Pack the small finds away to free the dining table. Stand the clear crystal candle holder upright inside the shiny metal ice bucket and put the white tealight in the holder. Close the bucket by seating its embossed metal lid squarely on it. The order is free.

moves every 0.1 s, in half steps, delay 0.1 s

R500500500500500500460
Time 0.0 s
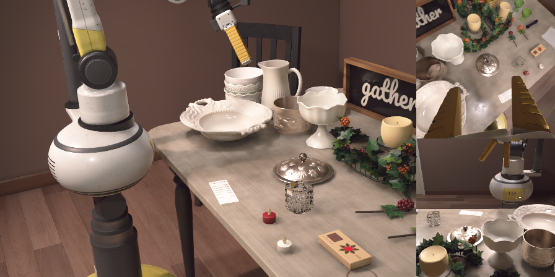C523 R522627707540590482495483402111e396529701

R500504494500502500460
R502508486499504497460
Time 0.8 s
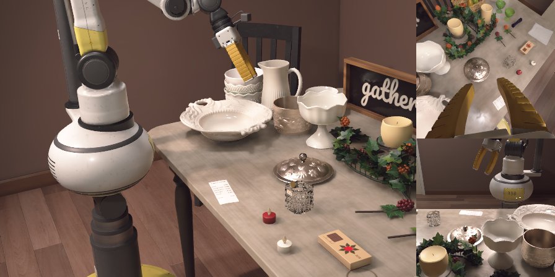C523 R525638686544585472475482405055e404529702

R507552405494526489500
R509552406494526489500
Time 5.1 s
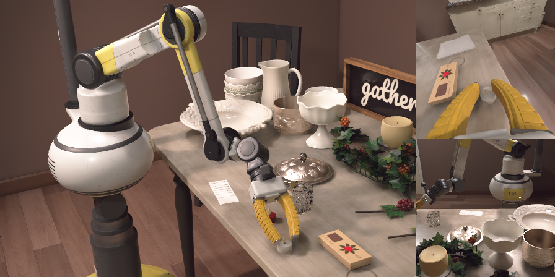C523 R536706575525559423405500469028e478585654

R500500500
hold
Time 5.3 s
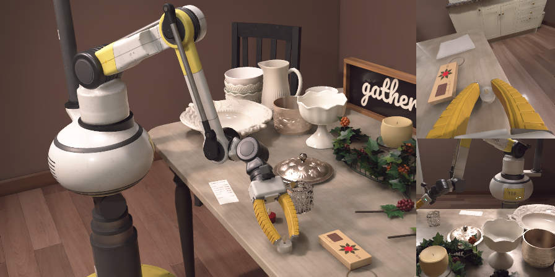C523 R536706575525559423405500469027e478585654

hold
hold
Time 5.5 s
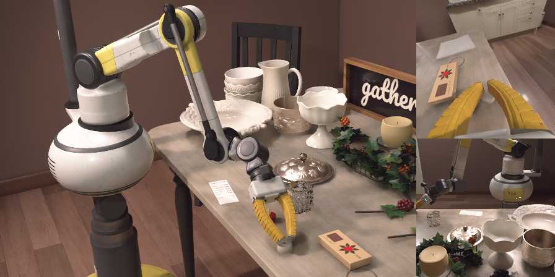C523 R536706575525559423405500469008e478585654

hold
hold
R500490500
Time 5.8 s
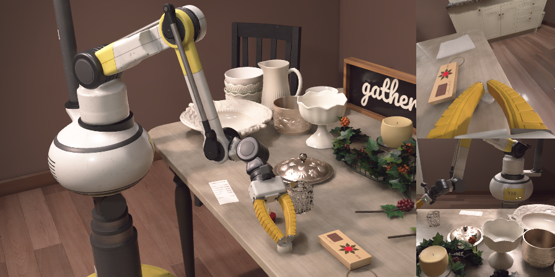C523 R536706575525559423405500469008e478585654

R500474504
R505454515500498500500
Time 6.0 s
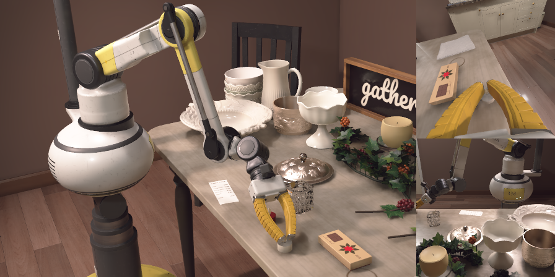C523 R536704575525559423405500469008e477583655

R512438529
R519434552500496500500
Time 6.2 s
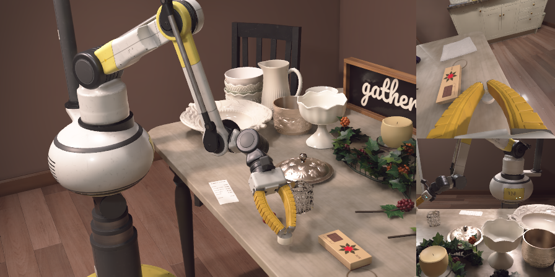C523 R538697578526559424405500468008e476577658

R528436573500496500500
R532442588500496500500
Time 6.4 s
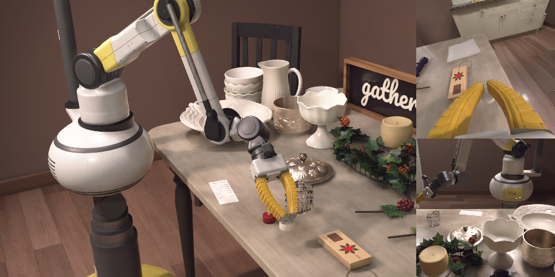C523 R540690586527560424406500467008e475571663

R535452593500496500500
R536464594498494499500
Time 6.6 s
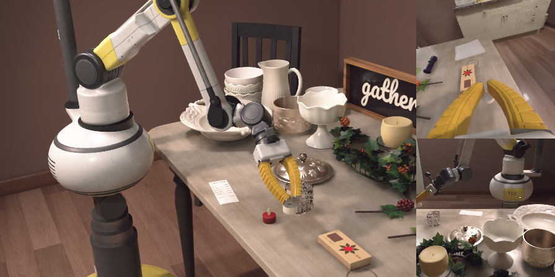C523 R544685596528560425406500465008e474566670

R536478594
R532496588500496500500
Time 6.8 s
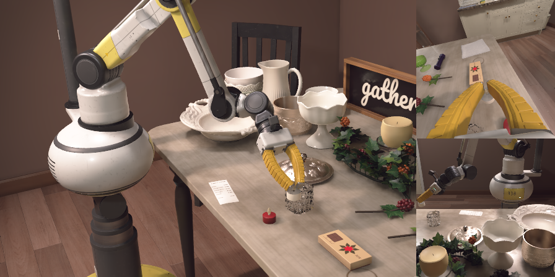C523 R548682606529559425407500464008e475564676

R529510575500496500500
R519516547
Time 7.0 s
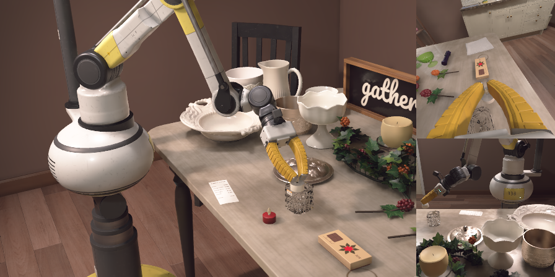C523 R551683614530559425407500463008e477564680

R514516530500498500500
R505510515
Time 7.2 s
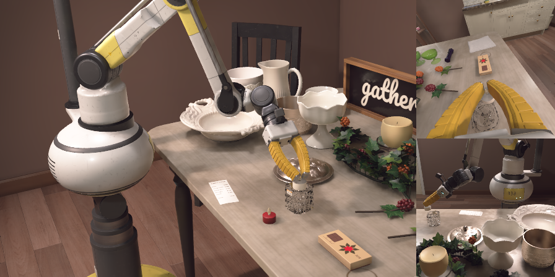C523 R552685618531559425407500462008e479566682

hold
hold
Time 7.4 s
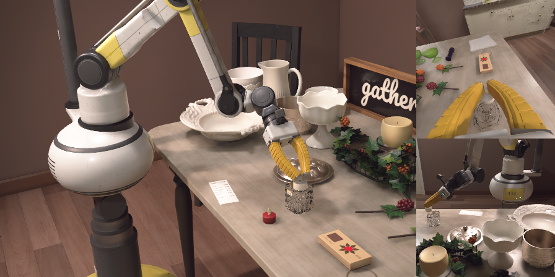C523 R552685618531559425408500462008e479566682

R501500498502500501500
hold
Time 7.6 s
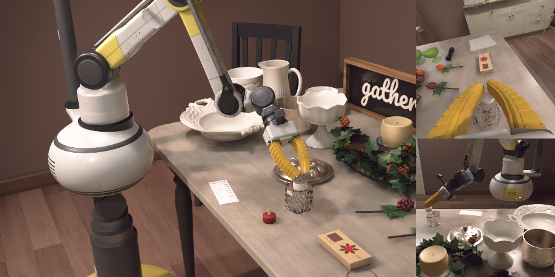C523 R552685618531559425408500462008e479566682

hold
R501500509
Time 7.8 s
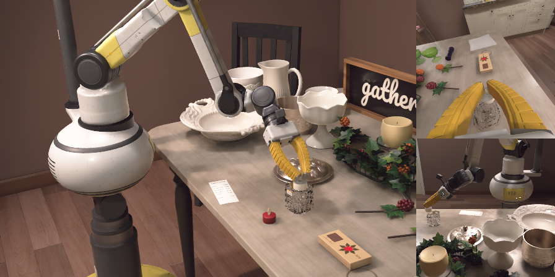C523 R552685618531559426408500462008e479566682

R500502520
R502504531
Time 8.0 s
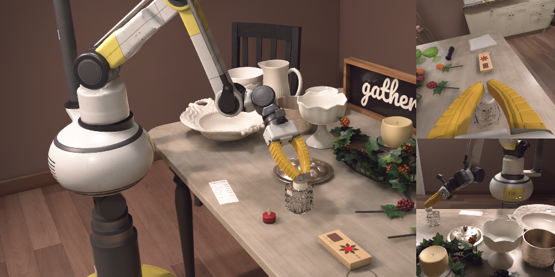C523 R552685620531559426408500462008e479565683

R502510536
R502518527
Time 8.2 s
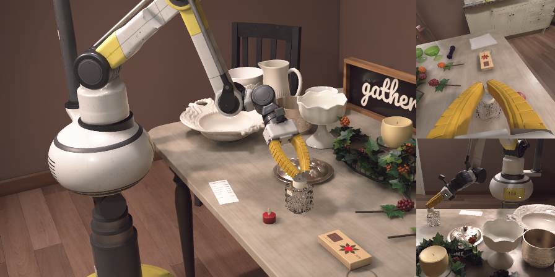C523 R553686624531559426408500462008e480566685

R500524511
R501528503
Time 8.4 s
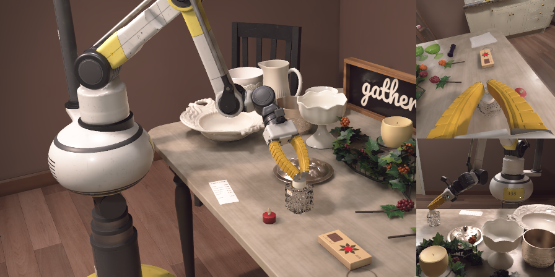C523 R552689625531559426408500462008e482568685

R499526502
R499524502
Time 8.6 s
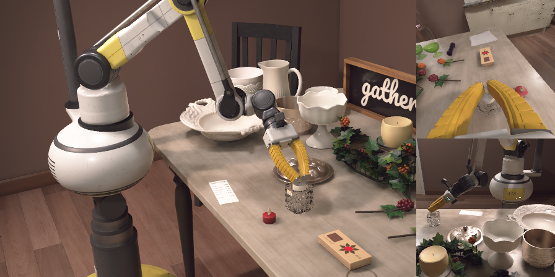C523 R553692626531559426408500462008e483570685

R500520500500500500506
hold
